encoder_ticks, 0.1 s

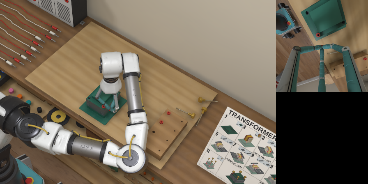R joints 119 76 -79 119 -75 111 -80, 422 -313 927, 0 -1 -100, 58 -81 1, 3, tips 0 -7 198, 7 4 198, -7 4 198. Torso joints 168. Base. Camera -334 -905 2343, 51 31 -80, 59 -80 6
3405,2911,1151,3399,1199,3306,1142,3,0,-7,198,7,4,198,-7,4,198,168,0,0,2048

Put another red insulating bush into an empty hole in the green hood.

3470,2808,1074,3424,1238,3250,1203,0,0,-4,197,2,1,196,-1,1,196,168,0,0,2048
